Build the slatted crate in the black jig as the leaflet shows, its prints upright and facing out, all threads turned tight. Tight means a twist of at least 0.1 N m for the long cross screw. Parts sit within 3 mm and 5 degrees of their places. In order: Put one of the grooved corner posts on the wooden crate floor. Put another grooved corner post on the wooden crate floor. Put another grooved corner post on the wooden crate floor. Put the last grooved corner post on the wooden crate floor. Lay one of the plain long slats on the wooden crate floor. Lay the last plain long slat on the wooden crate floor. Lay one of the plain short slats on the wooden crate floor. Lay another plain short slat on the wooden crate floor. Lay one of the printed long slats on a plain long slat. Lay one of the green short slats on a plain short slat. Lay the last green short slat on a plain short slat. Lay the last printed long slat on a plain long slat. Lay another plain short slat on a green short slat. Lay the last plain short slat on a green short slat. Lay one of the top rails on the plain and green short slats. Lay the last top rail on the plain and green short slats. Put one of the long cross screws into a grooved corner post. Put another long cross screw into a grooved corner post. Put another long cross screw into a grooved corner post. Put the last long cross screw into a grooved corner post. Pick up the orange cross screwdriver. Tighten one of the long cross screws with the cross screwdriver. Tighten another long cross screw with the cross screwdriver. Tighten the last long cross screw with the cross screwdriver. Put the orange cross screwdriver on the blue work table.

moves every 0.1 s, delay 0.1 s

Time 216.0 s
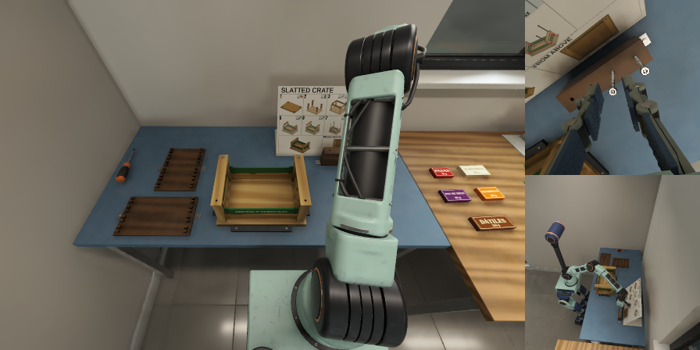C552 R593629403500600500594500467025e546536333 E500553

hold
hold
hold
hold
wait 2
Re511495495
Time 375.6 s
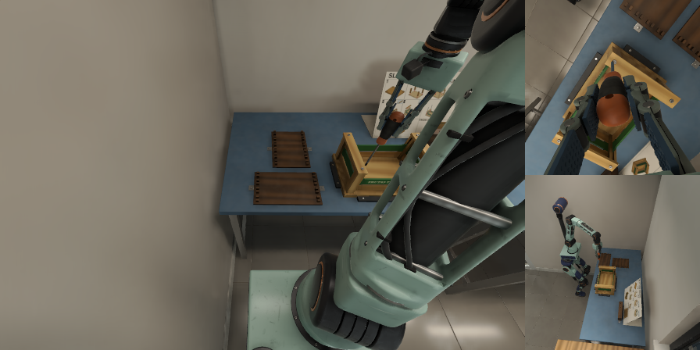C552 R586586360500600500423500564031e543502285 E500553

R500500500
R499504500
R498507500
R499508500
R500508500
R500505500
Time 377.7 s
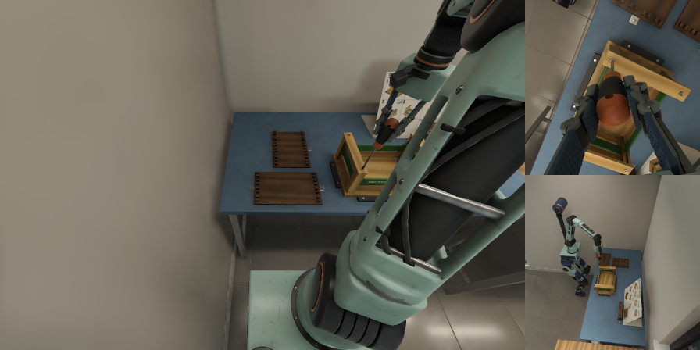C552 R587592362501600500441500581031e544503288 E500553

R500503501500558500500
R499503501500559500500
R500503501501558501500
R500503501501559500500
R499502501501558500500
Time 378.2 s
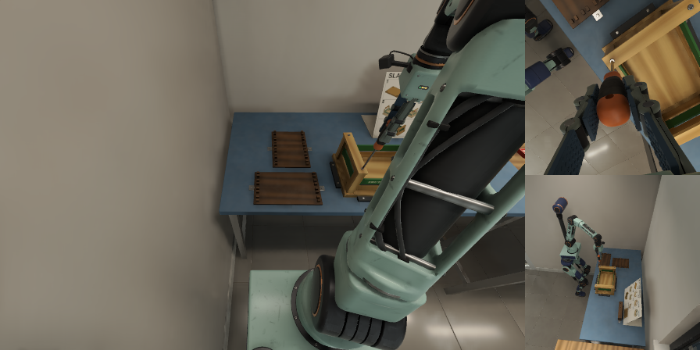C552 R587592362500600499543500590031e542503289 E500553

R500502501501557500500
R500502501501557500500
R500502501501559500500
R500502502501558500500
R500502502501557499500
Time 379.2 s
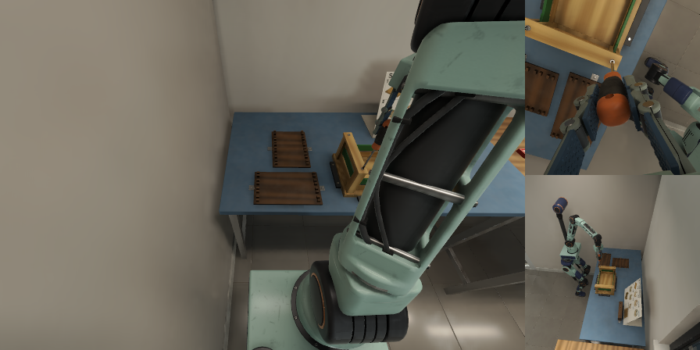C552 R587592362500600499552499415031e537504293 E500553

R501502501501559499500
R501502501501558499500
R501502501501558499500e490502506
R501502501500558499500
R501502501500558499500
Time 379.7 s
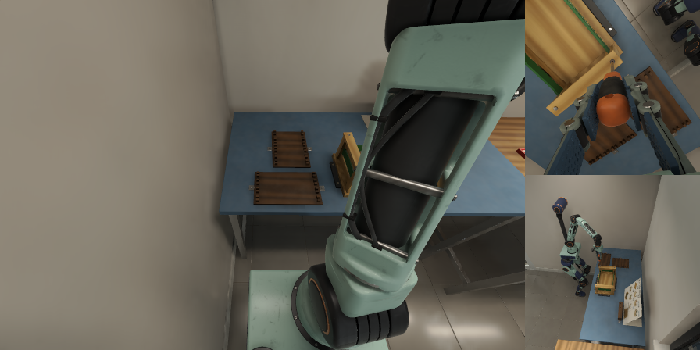C552 R587593362500600500449500414031e534505295 E500553

R501502501500557499500
R501502500501558499500
R500502501500556499500
R500502501500548499500
R500501501500535499500
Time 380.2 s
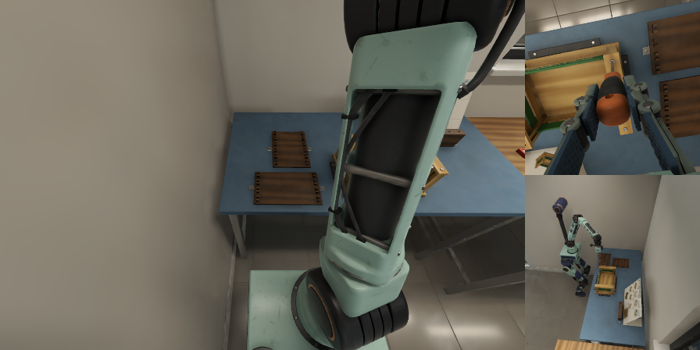C552 R587593362500600500400500501031e528507299 E500553

R501497500
R501494500500499500500
R501494500500475500500
R500497500500456500500
R500499500501448500500
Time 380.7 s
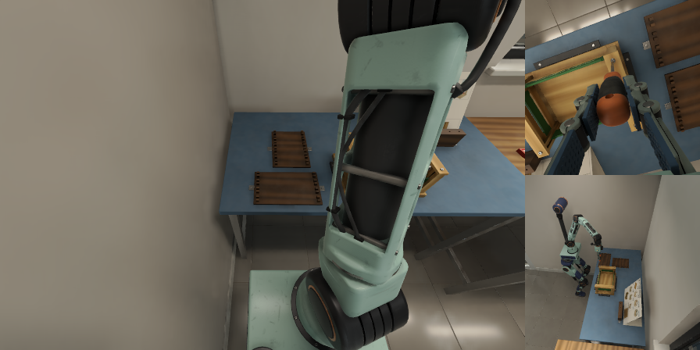C552 R587591362500600500400500497031e527507299 E500553

R500500500501446500500
R500500500500446500500
R500500500500445500500
R500500500500446500500
R499499500500447500500
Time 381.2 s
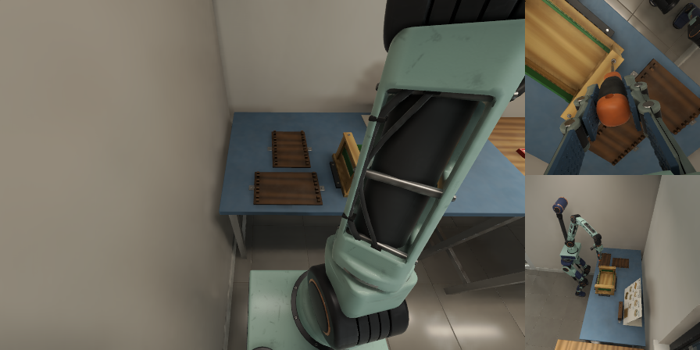C552 R587591362500600500449500414031e533505294 E500553

R500499500500446500500
R500500500500446500500
R500500500500446500500
R500500500500445500500
R500500500500446500500
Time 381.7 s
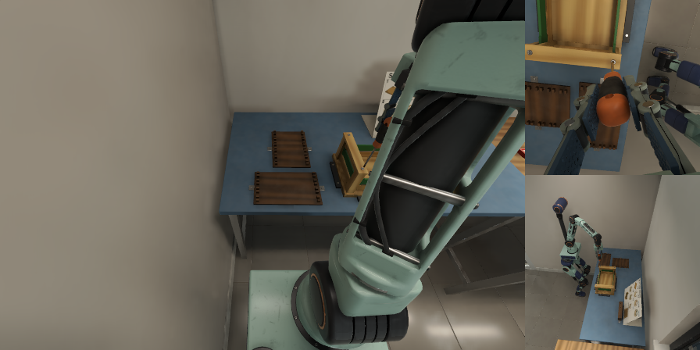C552 R587591362500600500546500411031e537504292 E500553

R500500500500445500500e502499499
R500500500500445500500
R499500500500446500500
R500500500500446500500
R500499500500446500500
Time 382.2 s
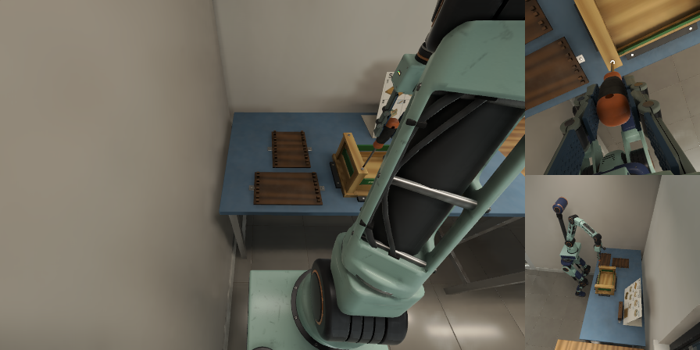C552 R587591362500600500600500494031e539503290 E500553

R500499500500446500500
R500500500500446500500
R500500500500446500500
R500500500500448500500
R500500500501456500500
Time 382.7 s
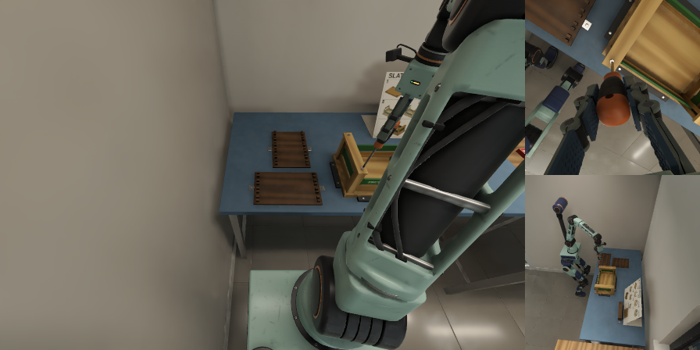C552 R587591362500600500558500581031e541503289 E500553

R500500500501467500500
R500499499500481500500
hold
hold
hold
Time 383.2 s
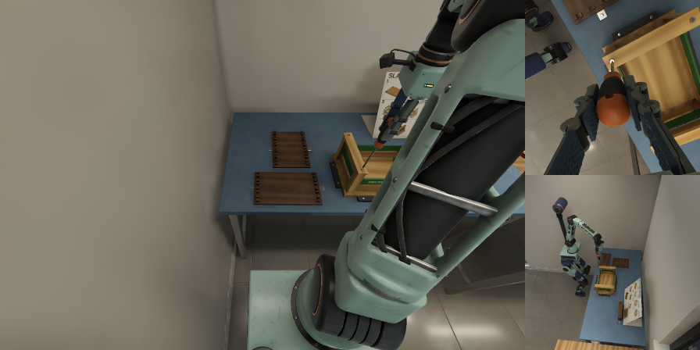C552 R587591362500600500521500598031e543503288 E500553

R500501500
R501503500
R501505500
R500506500500503500500
R499504500500523500500
R499502500500544499500
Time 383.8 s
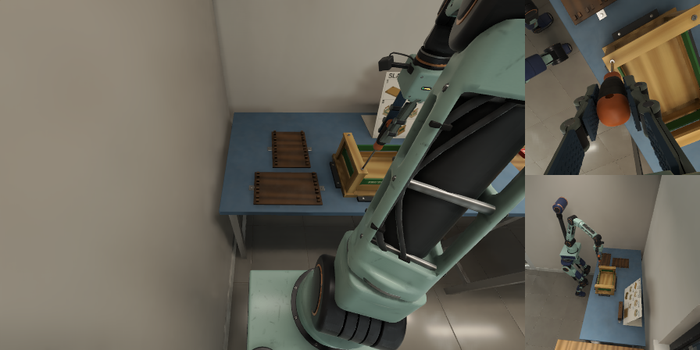C552 R587593362500600500526500596031e543503289 E500553

R499502500500554500500
R500502500500555500500
R500502501501556500500
R500502501500556500500e493501504
R500502501500556500500
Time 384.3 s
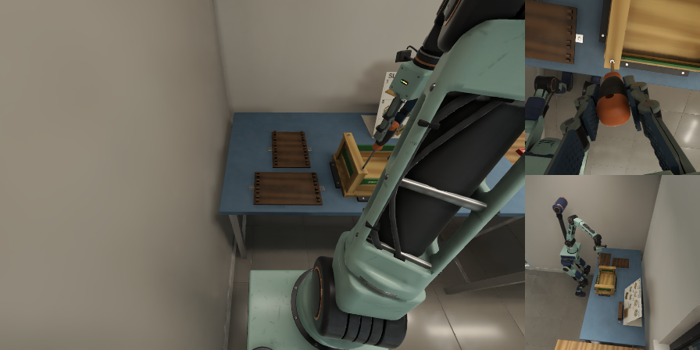C552 R587593362500600500595500531031e541503290 E500553

R500502501500556500500
R500502501501556499500
R500502501501556499500
R500502501501557499500
R501502501501556500500
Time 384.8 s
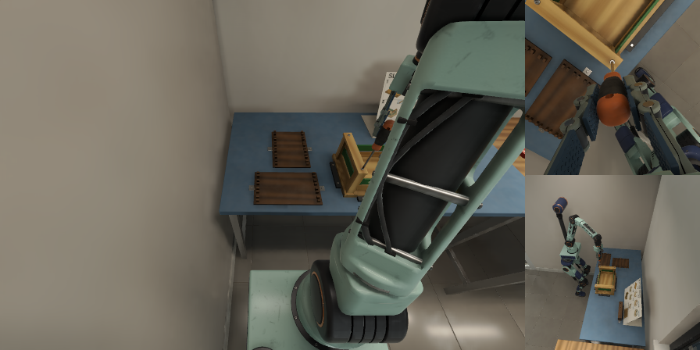C552 R587593362500600499575499434031e538504292 E500553

R501502501501556500500
R500502501500556499500
R500502501500556499500e490502505
R500502500501556499500
R500502500501556499500
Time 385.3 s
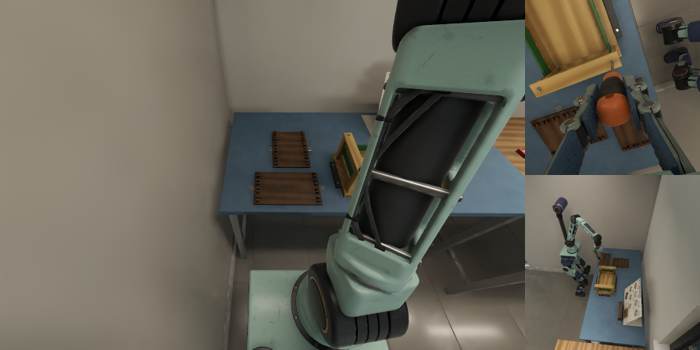C552 R587593362500600500481499402031e535505294 E500553

R501502501500556499500
R501502501500556500500
R501502501500556499500
R500502501500556499500e486505509
R500502501500555499500
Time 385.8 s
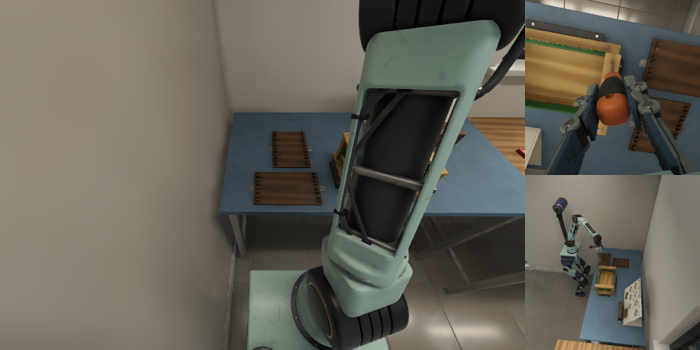C552 R587593362499600500406499467031e530506298 E500553

R500502501500545499500
R500501501500534499500
R500498500
R500494500501498499500
R501493500501475499500
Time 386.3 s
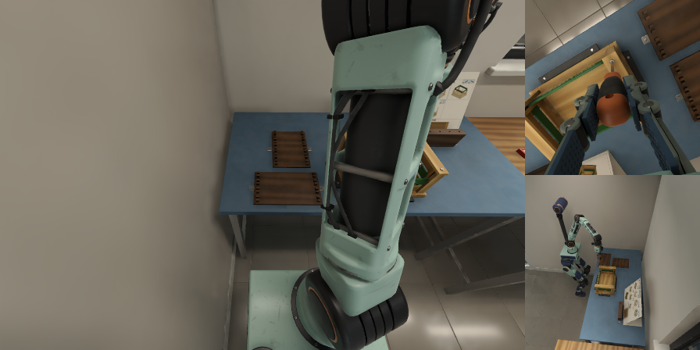C553 R587593362500600499403500524031e525508301 E500553

R500497500500456500500
R500500501500447500500
R500500500500447500500
R500499499500446500500
R500500500500446500500
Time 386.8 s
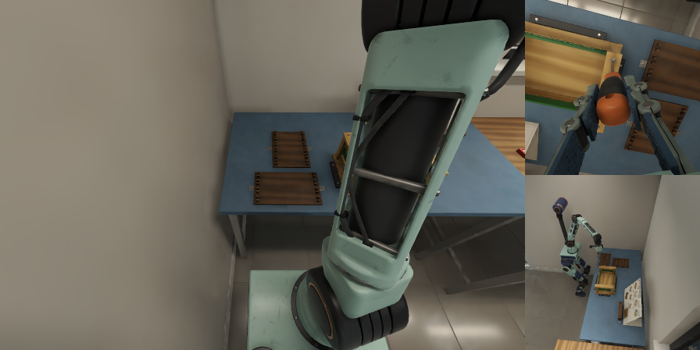C552 R587591362501600500418501443031e530506296 E500553

R500500500500446500500
R500500500500445500500
R500500500500446500500
R500500500500446500500
R500500500500446500500
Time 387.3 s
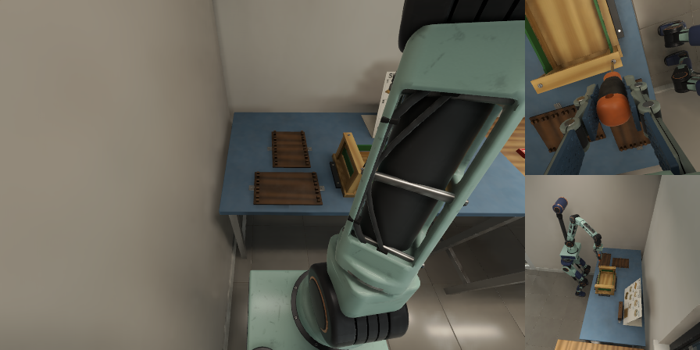C552 R587591362500600500506500400031e535504293 E500553

R500499500500446500500
R500499500500446500500
R500500500500445500500
R500500500500446500500
R500500500500446500500
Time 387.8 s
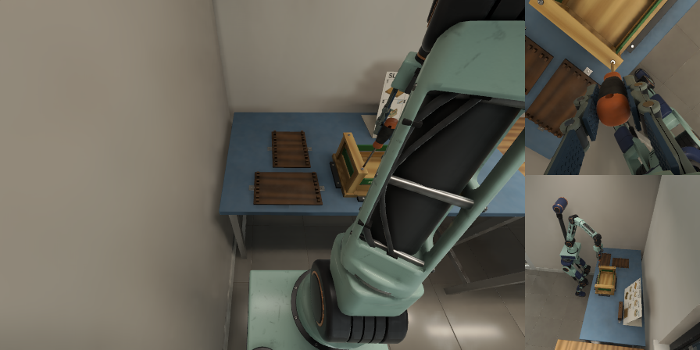C552 R587591362500600500588500452031e538503291 E500553

R500500500500446500500
R500500500500446500500
R500499500500445500500
R500499500500446500500e500500499
R500500500500446499500
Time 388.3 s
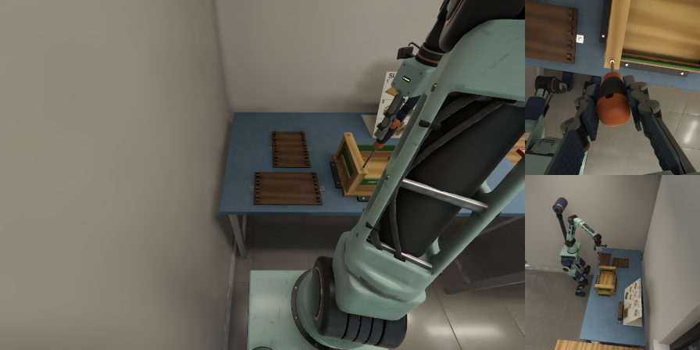C552 R587591362500600500587500550031e541503289 E500553

R499500500500448499500
R500500499500456500500
R500500500500467501500
R500500500500482500500
R500500500500494500500
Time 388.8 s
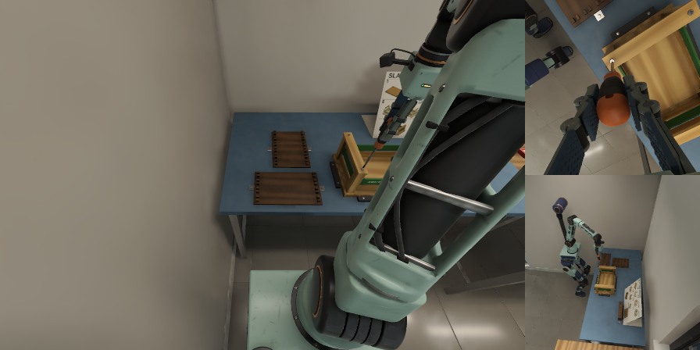C552 R587591362500600500526500597031e542503289 E500553

hold
R500499500500500500500
hold
R499501500
R500503500
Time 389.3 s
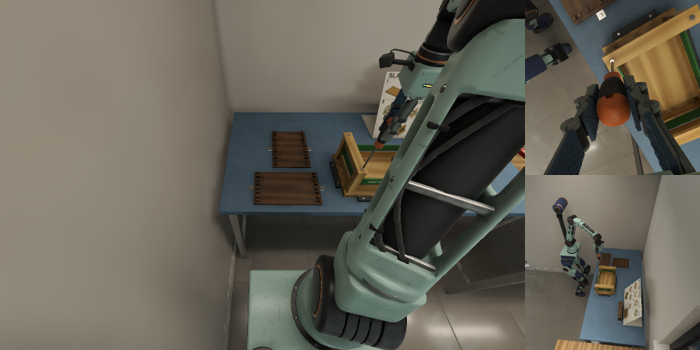C552 R587591362500600500523500597031e542503289 E500553

R500505501
R500506500500504500500
R500504500500523500500
R500502500501543500500
R500502500500553500500
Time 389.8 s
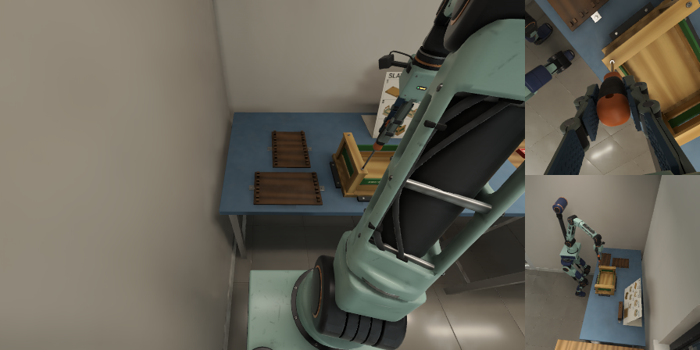C552 R587593362500600500545500590031e542503290 E500553

R500502500500556500500
R500502501500556500500
R500502500500556500500
R500502500500555500500
R500502500501556500500
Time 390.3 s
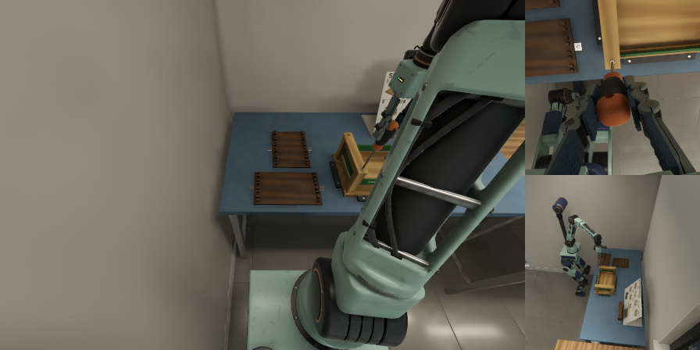C552 R587593362500600500600500508031e540503291 E500553

R500502501500555500500
R500502501500556500500e492501505
R500502501500556500500
R499502500501556499500
R500502501501556499500
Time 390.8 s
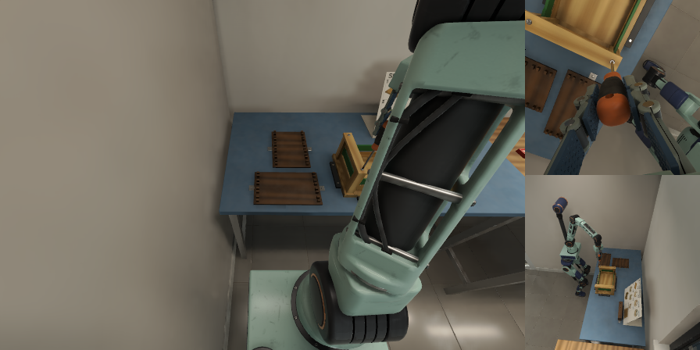C552 R587593362500600499558500418031e537504293 E500553

R500502501501555500500
R501502501500556500500
R500502501501555500500
R500502501501556499500
R500502501500555499500e488503507
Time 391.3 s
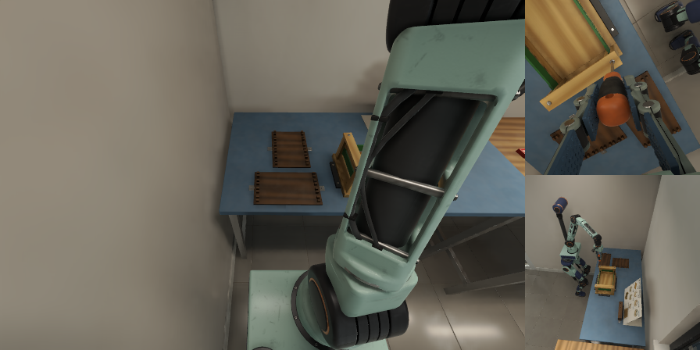C552 R587593362500600500459500409031e534505295 E500553

R500502501500555500500
R500502501500556499500
R500502501501555499500
R500502500501555499500
R501502501500545500500
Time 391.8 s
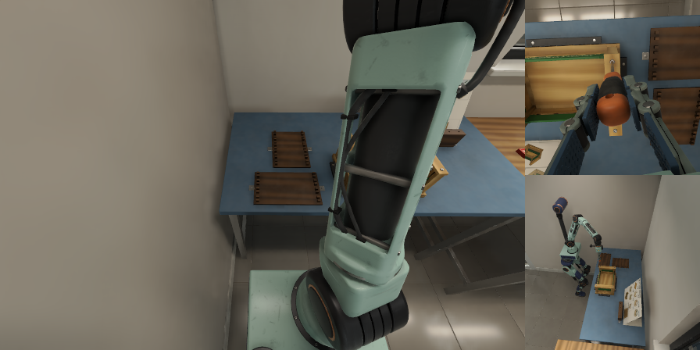C552 R587593362500600500401500488031e528507299 E500553

R501501501500533500500
R500497501
R500494500501498499500
R500494500501475499500
R500498500500456500500
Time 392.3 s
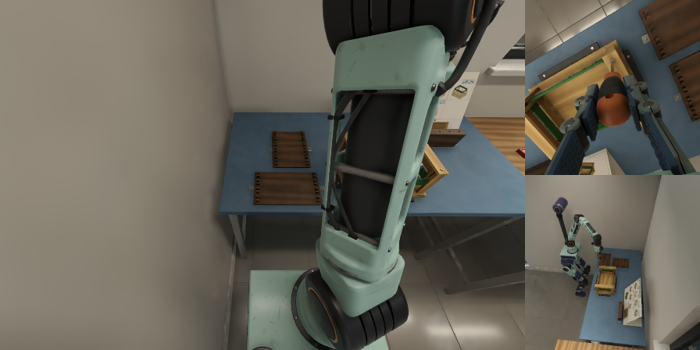C552 R587592362500600500402500518031e525508301 E500553

R500500500500447500500
R500500500500446500500
R500499499500446500500
R500499500500446500500
R500499500500446500500
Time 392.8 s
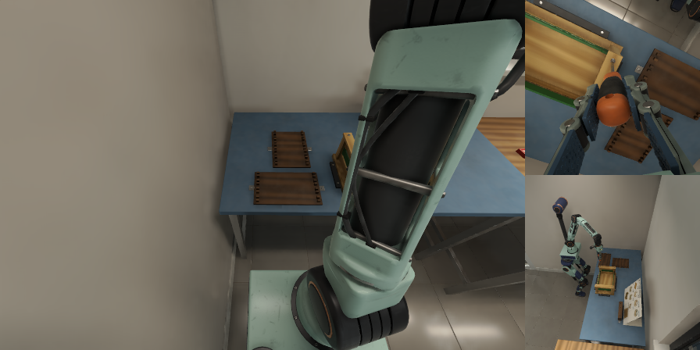C552 R587592362500600500431500428031e531505296 E500553

R500500500500446500500
R500500500500446500500
R500500500500446500500
R500500500500446500500
R500500500500446500500
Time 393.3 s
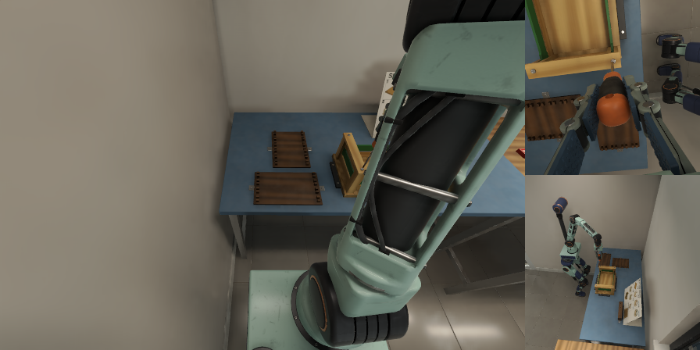C552 R587592362500600500524500403031e536504293 E500553

R500500500500445500500e503500498
R500499500500445500500
R500499500500446500500
R501500500500446500500
R500500500500447500500
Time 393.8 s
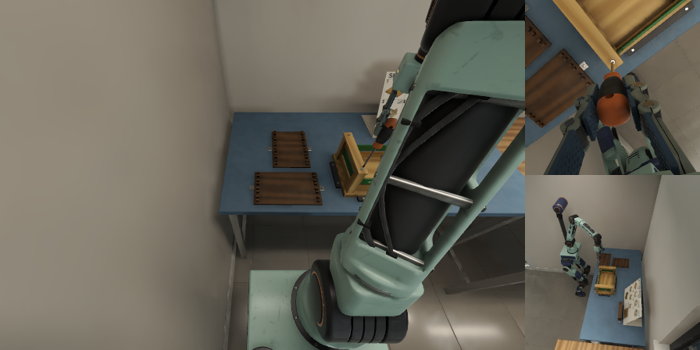C552 R587591362500600500596500470031e538503291 E500553

R500500500500446500500
R500500499500446500500
R500500500500446500500
R500500500500445500500
R500499500500448500500
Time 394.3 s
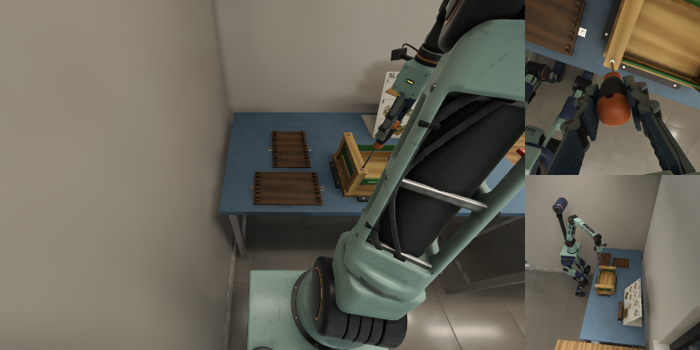C552 R587591362500600500575500566031e541503290 E500553

R500499500501456500500
R500500500501466500500
R500500500500482500500
R500500500500494500500
hold
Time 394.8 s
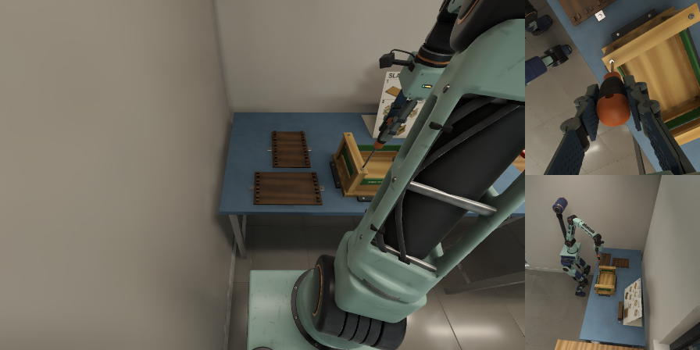C552 R587591362500600500524500597031e542503288 E500553

hold
R500501500
R501502500
R501504500
R500506500500504500500
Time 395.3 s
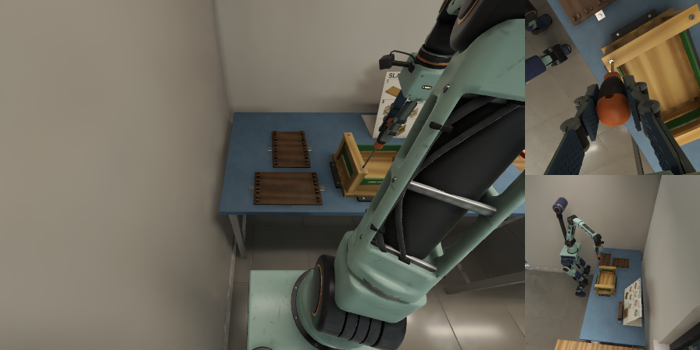C552 R587592362500600500524500597031e542503288 E500553

R499505500500523500500
R499502500500543499500
R499502500500552500500
R500502500500555500500e493501504
R500502500500555500500
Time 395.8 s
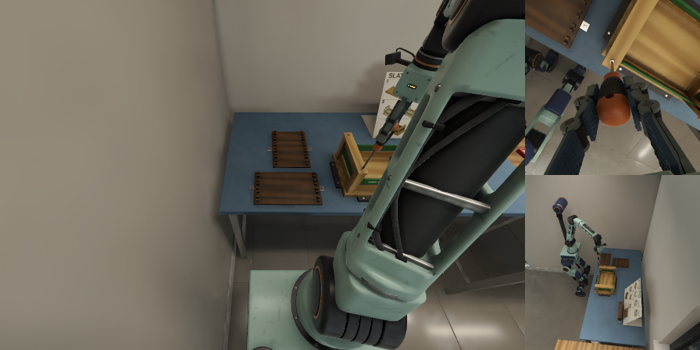C552 R587593362500600500577500564031e542503289 E500553

R500502501500555500500
R500502501500556500500
R500502501501555500500
R500502500501556500500
R500502500501556500500
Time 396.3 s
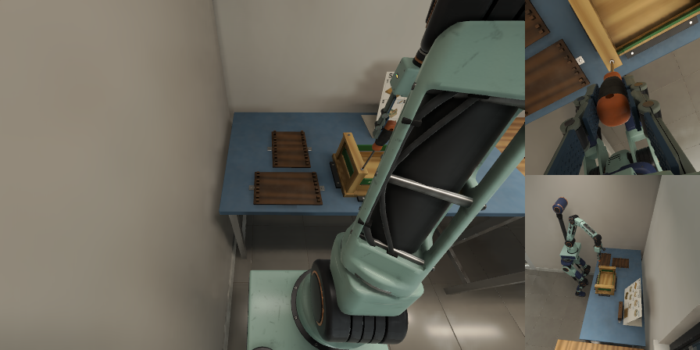C552 R587593362500600500595500468031e539504292 E500553

R500502501500555500500
R500502501500556499500
R500502501501555499500
R501502500501555499500e491501505
R501502501501555500500
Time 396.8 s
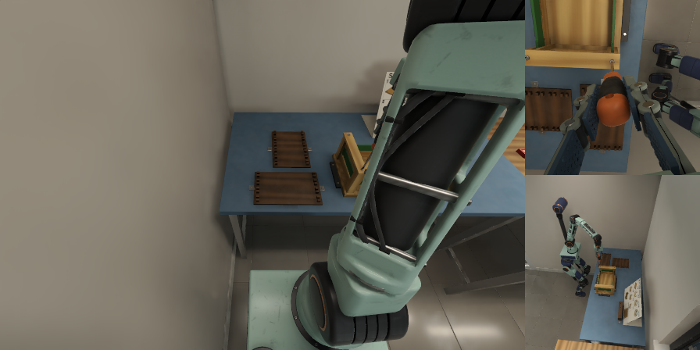C552 R587593362500600500521500402031e536504293 E500553

R501502501500555499500
R500502501500555499500
R501502501500556499500
R501502500500556499500
R501502500500553499500
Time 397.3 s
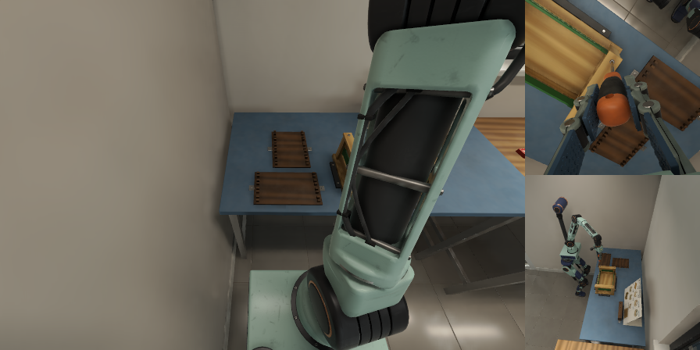C552 R587593362499600500427499431031e532506297 E500553

R500502500500545499500
R500502501500534499500
R500502501500519499500e492503505
hold
R501502500
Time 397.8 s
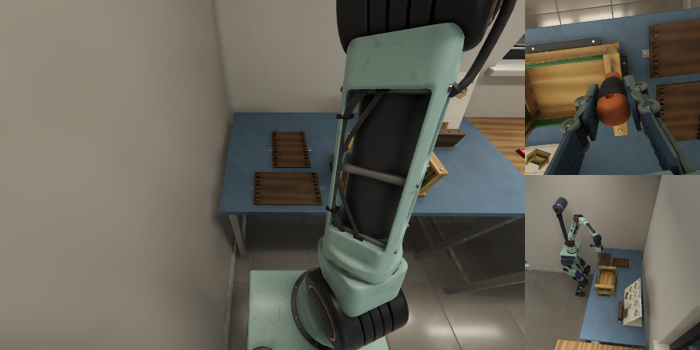C552 R587593362500600500401500486031e527507300 E500553

hold
R501502500500504499500
R501502501500521499500
R501502501500538499500
R501502500500538499500
